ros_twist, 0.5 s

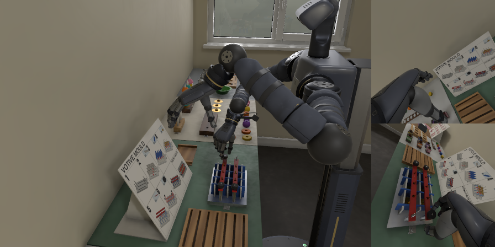R 366 -18 95, -1 0 -100, 50 87 -1, 25, tips 15 19 125, 15 75 125, 6 43 74, -10 40 66, -22 39 59. L 449 399 427, 0 0 -100, -100 0 0, 96, tips 15 12 123, 21 -106 124, 4 -106 125, -13 -107 122, -28 -104 102. Base. Camera 319 1250 813, 16 -90 -41, -98 -17 -1

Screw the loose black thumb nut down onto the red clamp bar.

right_twist: {linear: {x: 0.001, y: -0.057, z: 0.004}, angular: {x: 0.00, y: 0.00, z: 0.00}}
right_gripper: {position: 0.025}
right_thumb: {thumb_x: 0.000, thumb_y: 0.000, thumb_z: 0.000}
right_index: {index_x: 0.000, index_y: 0.000, index_z: 0.000}
right_middle: {middle_x: 0.000, middle_y: 0.000, middle_z: 0.000}
right_ring: {ring_x: 0.000, ring_y: 0.000, ring_z: 0.000}
right_little: {little_x: 0.000, little_y: 0.000, little_z: 0.000}
left_twist: {linear: {x: 0.000, y: 0.000, z: 0.000}, angular: {x: 0.00, y: 0.00, z: 0.00}}
left_gripper: {position: 0.096}
left_thumb: {thumb_x: 0.000, thumb_y: 0.000, thumb_z: 0.000}
left_index: {index_x: 0.000, index_y: 0.000, index_z: 0.000}
left_middle: {middle_x: 0.000, middle_y: 0.000, middle_z: 0.000}
left_ring: {ring_x: 0.000, ring_y: 0.000, ring_z: 0.000}
left_little: {little_x: 0.000, little_y: 0.000, little_z: 0.000}
cmd_vel: {linear: {x: 0.000, y: 0.000}, angular: {z: 0.000}}
